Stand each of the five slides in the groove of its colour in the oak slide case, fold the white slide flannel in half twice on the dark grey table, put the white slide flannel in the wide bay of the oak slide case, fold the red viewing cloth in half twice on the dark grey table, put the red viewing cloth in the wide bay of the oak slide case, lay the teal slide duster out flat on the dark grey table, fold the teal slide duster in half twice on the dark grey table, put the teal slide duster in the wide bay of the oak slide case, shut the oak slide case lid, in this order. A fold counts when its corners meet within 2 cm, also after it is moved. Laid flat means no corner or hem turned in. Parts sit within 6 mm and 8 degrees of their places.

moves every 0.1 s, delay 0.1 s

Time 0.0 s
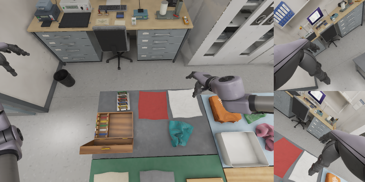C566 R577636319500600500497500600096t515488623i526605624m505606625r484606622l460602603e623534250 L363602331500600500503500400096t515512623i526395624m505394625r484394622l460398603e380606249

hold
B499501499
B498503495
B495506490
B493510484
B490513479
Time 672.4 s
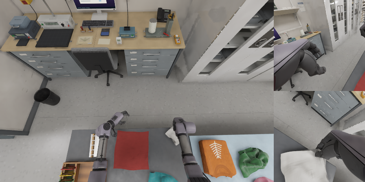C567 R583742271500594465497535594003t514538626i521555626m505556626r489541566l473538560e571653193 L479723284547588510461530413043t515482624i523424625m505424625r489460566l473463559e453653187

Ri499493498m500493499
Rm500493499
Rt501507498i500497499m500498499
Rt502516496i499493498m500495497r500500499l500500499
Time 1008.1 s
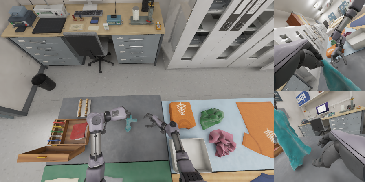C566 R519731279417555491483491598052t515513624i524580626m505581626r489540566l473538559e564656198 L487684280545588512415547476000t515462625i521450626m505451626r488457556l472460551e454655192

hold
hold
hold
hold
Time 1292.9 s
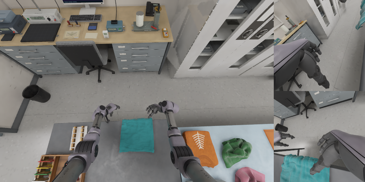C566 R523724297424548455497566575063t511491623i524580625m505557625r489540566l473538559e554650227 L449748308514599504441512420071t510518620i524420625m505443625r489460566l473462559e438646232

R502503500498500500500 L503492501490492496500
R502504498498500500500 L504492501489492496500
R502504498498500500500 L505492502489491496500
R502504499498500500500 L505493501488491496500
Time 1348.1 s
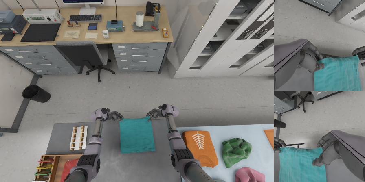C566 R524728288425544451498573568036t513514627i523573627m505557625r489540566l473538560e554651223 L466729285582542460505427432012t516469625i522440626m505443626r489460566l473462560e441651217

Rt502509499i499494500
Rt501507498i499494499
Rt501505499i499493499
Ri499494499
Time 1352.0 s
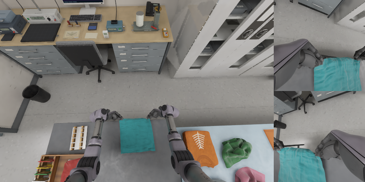C566 R523728288425545452497571571000t515540625i521551626m505549625r488542556l472540552e554651222 L466728285581544462505430429000t514458625i521451625m505451627r488459557l473461553e441652215

R502485494508500499500 L501485494507500502500r500499499
R502485494508500499500 L501485494508500502500r500499499l500499499
R501485494508499499500 L501485495508500502500
R502486493508499499500 L502486493508500502500
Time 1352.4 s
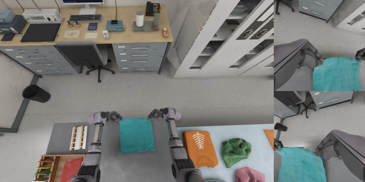C566 R524722286426552458498562579000t515540625i521551626m505549625r488543556l472540551e554653212 L467722283580551467507438422000t514458625i521451625m505451626r488457556l472460551e442653205

R502487492508500499500 L502487492508500502500
R502488491508500500500i499487495 L502488491508500501500
R501489491508500500500 L502488491508501501500
R502489490508500499500 L502489490508501502500
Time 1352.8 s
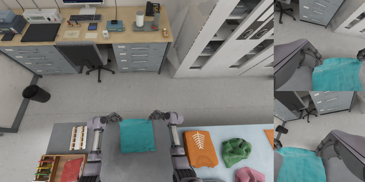C566 R525716283427558464499552586000t515540625i521550625m505548625r488543556l472540551e554653202 L467716280578557474509448415000t514458625i521451625m505451626r488457555l472460551e444653195

R501492492506500499500t503524490 L502492493505500501500
L501497497502500500500
hold
R500500501
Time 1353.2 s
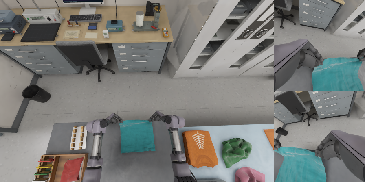C566 R525715284427561468499546589000t515540625i521549625m505548625r488543556l472540551e553654198 L467715281577560477509454412000t514458625i521451625m505451626r488457555l472460551e445653192

hold
hold
hold
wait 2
R500497495503500500500 L501496495503500501500
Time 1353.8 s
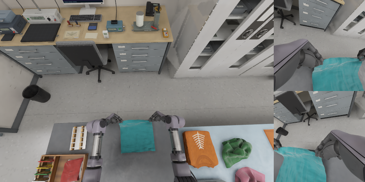C566 R526714281427561468499546589000t515540625i521549625m505548625r488543556l472540551e554653196 L468714278577559477509454412000t514458625i521451625m505451626r488457555l472460551e445652189

R500493491506500500500 L502492491506500502500
R500491487507500499500 L503492487507500502500
R501492489507500499500 L503492489507500501500
R501492489507500499500 L502492489507500501500
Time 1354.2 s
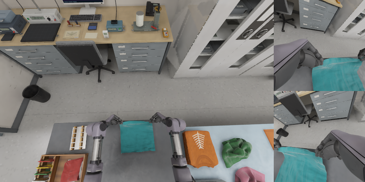C566 R526711278428563472499540592000t514540625i521549625m505548625r488543556l472540551e554652190 L469711275576563481510460409000t514458625i521451625m505451626r488457555l472460551e447651184

R501492488507500499500 L502493488507500502500
R501493487507500500500 L502494487507500502500
R502494487507500500500 L502493487507500502500
R502495486507500499500 L503494487507501501500
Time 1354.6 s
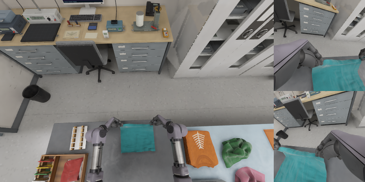C566 R526708273429567479500530595000t514540625i521549625m505548625r488543556l472540551e554650181 L469708270574566488511470405000t514458625i521451625m505451626r488457555l472460551e449649175

R501495486507500499500 L503495486507501501500
R501495487507500500500 L502496487507500502500
R502496486507500499500 L502496486507500502500
R502497485507500499500 L502497486507500502500
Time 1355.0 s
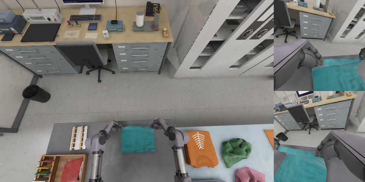C566 R527706267429569486500520598000t514540625i521549625m505548625r488543556l472540551e554647172 L470706265572569495511481402000t514458625i521451625m505451626r488457555l472460551e452646166

R500497485507500500500 L501497486507500502500
R501498485507500499500 L502498485506500501500
R502498486507500499500 L503498485506500501500
R502499486507499499500 L502499486507500502500
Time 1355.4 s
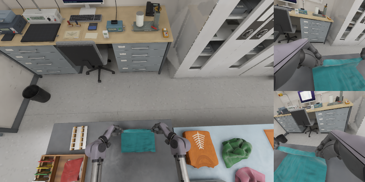C566 R528705261431572494500509600000t514540625i521549625m505548625r488543556l472540551e555643163 L471705259570571502511491401000t514458625i521451625m505451626r488457555l472460551e453642159

R502500485507499499500 L502499486507500502500
R501500485507500500500 L502500486507501501500
R501500485507500500500 L502500486507501501500
R502501486507500499500 L502501486507500502500
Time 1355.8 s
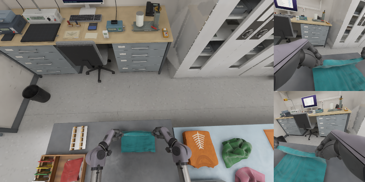C566 R528705255431573501500499600000t514540625i521548625m505548625r488543556l472540551e557639156 L472704253568573509511502401000t514458625i521451625m505451626r488457555l472460551e454638152

R502502486507500499500 L502502486507500502500
R501502486507500500500 L502503486507500501500
R501503486507500499500 L502503486507500501500m500512493
R502503486507500499500 L502503487507500502500
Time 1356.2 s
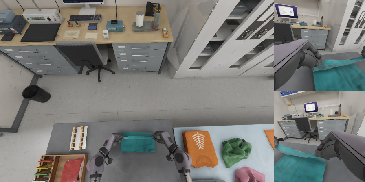C566 R529705249432573509500488599000t514540625i521548625m505548625r488543556l472540551e560634150 L473705247566573516511512401000t514458625i521451625m505451626r488457555l472460551e453634146

R502503487507500499500 L502503487507500502500
R501504487507500500500 L502504488507501501500
R501505487507499500500 L501505487507501501500
R501506487507499499500 L502505487507500502500
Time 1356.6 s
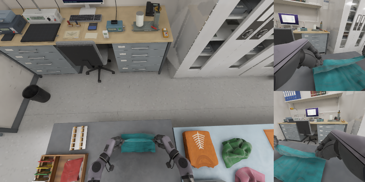C566 R530707244433573517500477597000t514540625i520548625m505548625r488543556l472540551e565631147 L474707242564573524510523403000t514458625i521451625m505451626r488457555l472460551e449630142

R502506489507500499500 L502505488506500502500
R501506488507500499500 L502506489507501502500
R501507489507500499500 L501507490507501502500
R500507490507499500500 L501507490507500501500
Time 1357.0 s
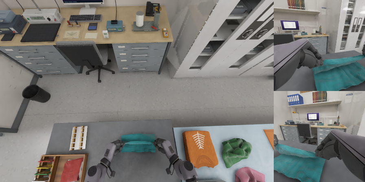C566 R530709239435572524499468595000t514540625i520548625m505548625r488543556l472540551e572629146 L474709237562572531508533406000t513458625i521451625m505451626r488457555l472460551e444629140

R501507491507499500500 L501507490507500501500
R500507491507500499500 L501507491507501501500
R501508492507500499500 L500508492507501502500
R500509493507500500500 L500509493507500502500
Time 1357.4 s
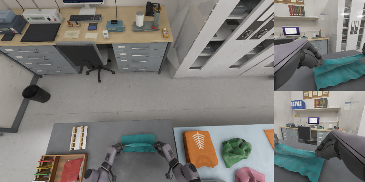C566 R531712235435570531498458591000t514540625i520548625m505548625r488543556l472540551e576629148 L475712233561570538507542410000t513458625i521451625m505451626r488457555l472460551e438629141

R501509493507500499500 L501509494507500501500
R500509493507500499500 L500509494507500501500
R500510494507499499500 L500510494506500502500
R500510495 L500510495
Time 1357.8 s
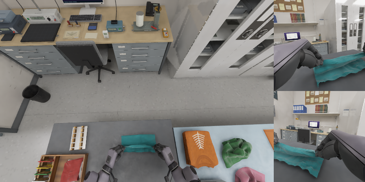C566 R531716232436567538498449586000t514540625i520548625m505548625r488543556l472540551e576631150 L475716230559567545506552415000t513458625i521451625m505451626r488457555l472460551e436632144

R500510496501500500500 L501510496501501500500
R500511497 L500511496
R500511497 L500511498
R500507499 L500507499500500500500
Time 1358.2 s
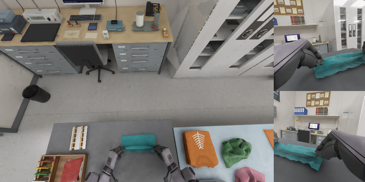C566 R531721230437566541498446584000t514540625i520548625m505548625r488543556l472540551e574634153 L475720228558566547505555416000t513458625i521451625m505451626r488457555l472460551e436634147

hold
hold
hold
hold
R501496500 L500496501
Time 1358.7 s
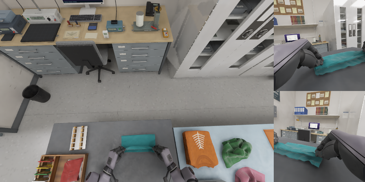C566 R531723230437566540497446584000t514540625i520548625m505548625r488543556l472540551e574635155 L475722228558566547505555416000t513458625i521451625m505451626r488457555l472460551e436635148

R501492501499500500500 L500491502499500500500
R501489502498499501500 L500489502498500499500
R501488504498499501500 L499489502498500499500
R502488504498500500500 L499488504498500499500
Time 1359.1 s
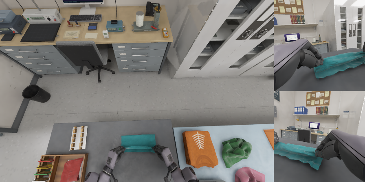C566 R531720230436566540497447585000t514540625i520548625m505548625r488543556l472540551e575633153 L475720229558567546505554416000t513458625i521451625m505451626r488457555l472460551e436633146

R502488505498500501500 L500487504497501499500
R501487505498500501500 L500487505
R501486506497499501500 L499486506498500499500
R500486507497499501500 L499486507497500499500
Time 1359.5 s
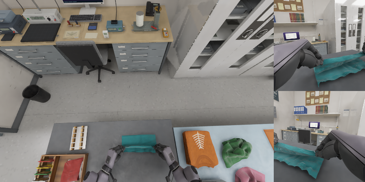C566 R532714232435567537497450587000t514540625i520548625m505548625r488543556l472540551e577630150 L474714230560567543505550414000t513458625i521451625m505451626r488457555l472460551e435631143

R500487508497500501500 L499487508497500499500
R500487510497500500500 L500487509497500499500
R500487511497500500500 L500486510497501499500
R500487512497500501500 L500486513497501499500
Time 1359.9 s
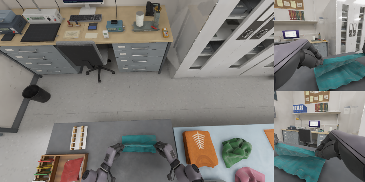C566 R532709235434567533497454589000t514540625i520548625m505548625r488543556l472540551e579628148 L474709233561568540506547412000t513458625i521451625m505451626r488457555l472460551e436628140

R499487514497499501500 L499487514497500499500
R499488514497499501500 L499488514497500499500
R500488515497500501500 L499488515497500499500
R500489516497500501500 L499489516497500498500
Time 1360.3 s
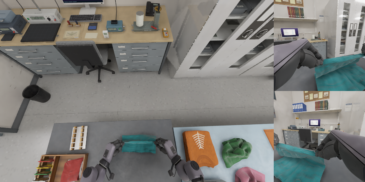C566 R532703241433568529497458591000t514540625i520548625m505548625r488543556l472540551e579628147 L474702239563569536506542409000t514458625i521451625m505451626r488457555l472460551e439628139

R500489517497500501500 L499489517497500499500
R499490518498500500500 L498490517498500500500
R500492518 L499492517
R499494517 L499494517
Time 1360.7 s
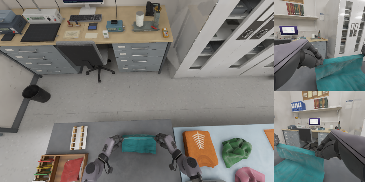C566 R532698248432568526497462592000t514540625i520548625m505548625r488543556l472540551e576629148 L473698246564569533506538408000t514458625i521451625m505451626r488457555l472460551e444630141

R500497517 L499496518
R499501518 L498501518500500500500
R499505517 L498505517
R499508516 L499508516
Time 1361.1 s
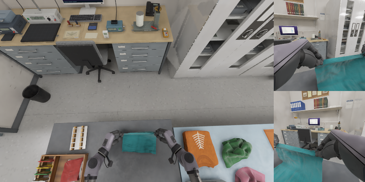C566 R531697256432569526497462592000t514540625i520548625m505548625r488543556l472540551e572633152 L473696254564569533506538408000t514458625i521451625m505451626r488457555l472460551e446634145

R500509514 L499509514
R500511511 L499511512
R500513509 L499513509
R500514507 L499514507
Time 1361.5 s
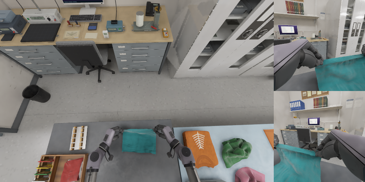C566 R531701262432568526497462592000t514540625i520548625m505548625r488543556l472540551e570638157 L472700260564569533506538408000t514458625i521451625m505451626r488457555l472460551e446638151

R500514505499500500500 L499514506
R500514503 L499513503
R500513500 L499513500
R501511498 L500512498
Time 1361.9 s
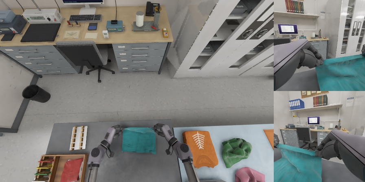C566 R531707264432569525497463593000t514540625i520548625m505548625r488543556l472540551e570641162 L472706262564569533506538408000t514458625i521451625m505451626r488457555l472460551e444641156

R501511497 L500511497
R501511496 L500510496
R500509495 L500509495
hold
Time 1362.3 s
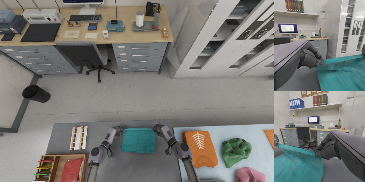C566 R531712263432569525497463593000t514540625i520548625m505548625r488543556l472540551e571642164 L472711261564569533506538408000t514458625i521451625m505451626r488457555l472460551e443642157

L500502499
hold
hold
hold
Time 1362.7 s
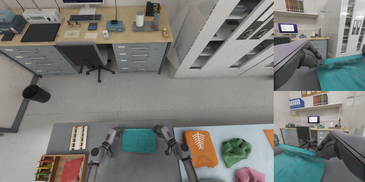C566 R531713262432569525497463593000t514540625i520548625m505548625r488543556l472540551e571642164 L472713261564569533506538408000t514458625i521451625m505451626r488457555l472460551e442642157

hold
hold
R501502497 L500502497
R501504493501500500500 L501503495501500500500
R502504490502501500500 L502504493
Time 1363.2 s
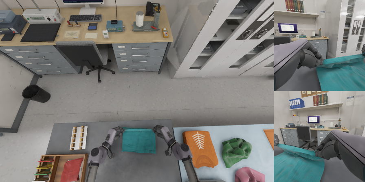C566 R531714262432569525497463593000t514540625i520548625m505548625r488543556l472540551e571642164 L472713260564569533506538408000t514458625i521451625m505451626r488457555l472460551e442642157

R502504490502501499500 L502505492501500501500
R502505489 L501505491502501501500
R501505488501500500500 L501505491
R500504488502501500500 L501504490502500501500
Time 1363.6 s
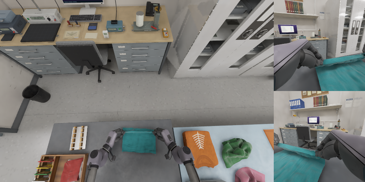C566 R532716257433569528497460592000t514540625i520548625m505548625r488543556l472540551e573640162 L473715256564569534505540409000t514458625i521451625m505451626r488457555l472460551e441641156

R501504487502501499500 L502505489502500501500
R501504485502501499500 L501505488
R501504485502501499500 L501504489502501500500
R501503486502501500500 L501504488502501501500
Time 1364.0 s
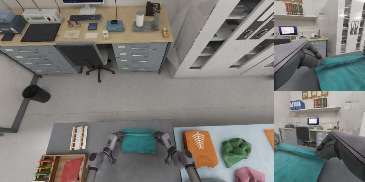C566 R532717251434568531499458591000t514540625i520548625m505548625r488543556l472540551e574639160 L474717252563569536505543410000t514458625i521451625m505451626r488457555l472460551e439640155

R500503485502501500500 L501503487502500501500
R501504484502501499500 L501503487502500501500
R501504484502501499500 L501504487502500501500
R500503484502501499500 L501503488502501500500
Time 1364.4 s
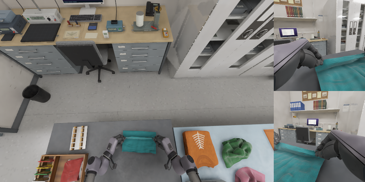C566 R532719245435568534500455589000t514540625i520548625m505548625r488543556l472540551e575637157 L474718246562569538504546411000t513458625i521451625m505451626r488457555l472460551e438639153

R500503485502501500500 L501503487502501500500
R500503485502501500500 L500503487503500501500
R500503485502501499500 L500503487
R500503485502500499500 L501502488502501501500
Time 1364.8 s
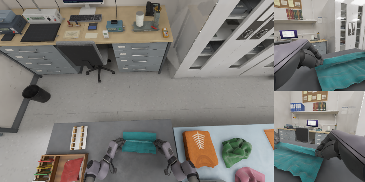C566 R532720238437568537501452588000t514540625i520548625m505548625r488543556l472540551e575635155 L475720241561568540503549413000t513458625i521451625m505451626r488457555l472460551e437638152

R500503486502500500500 L501503489502501501500
R500503487502501500500 L501502490502500500500
R500502487502501499500 L500502490502500500500
R500502488502501499500 L500502490
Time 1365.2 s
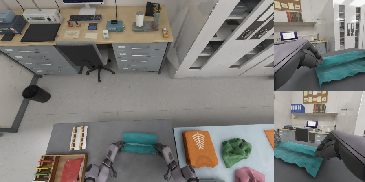C566 R532721233437567540501450586000t514540625i520548625m505548625r488543556l472540551e575634154 L475721237561568541502551414000t513458625i521451625m505451626r488457555l472460551e436637150

R500502489 L500502491501500501500
R500502491501500500500 L501501492501500501500
R500502492501500500500 L500502493501501501500
R500501495 L500501496501501500500
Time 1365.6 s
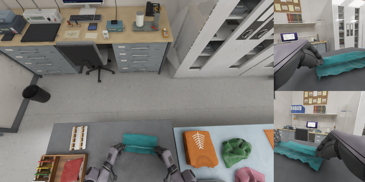C566 R532722228438567542501448585000t514540625i520548625m505548625r488543556l472540551e574634153 L475721232560567543501553415000t513458625i521451625m505451626r488457555l472460551e436636149

hold
hold
hold
hold
R500500498501501500500 L500501499
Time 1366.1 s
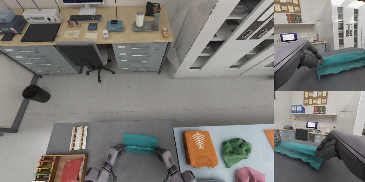C566 R532722227438567542501447585000t514540625i520548625m505548625r488543556l472540551e574633152 L475722232561567543501553415000t513458625i521451625m505451626r488457555l472460551e436636149

R500501496 L501501498
R501502495500501500500 L501501497500501500500
R501501495500501500500 L501501496
R501501494 L501502496501501500500
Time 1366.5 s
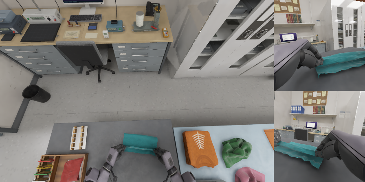C566 R533723226439566544503447585000t514540625i520548625m505548625r488543556l472540551e574633152 L475722231561567542500553415000t513458625i521451625m505451626r488457555l472460551e436636149

R500502494501501500500 L501502496501501500500
R501503494501502500500 L501502497501502500500
R501502495 L501502497
R501502494500502500500 L501503497500502500500
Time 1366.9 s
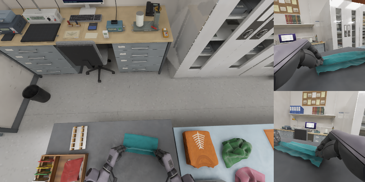C566 R533724223440566545504446584000t514540625i520548625m505548625r488543556l472540551e573633152 L476723229562567542498554416000t513458625i521451625m505451626r488457555l472460551e436636150

R501502494 L501503497
R500503495 L500502498500501500500
R500502497500501500500 L501501498
hold
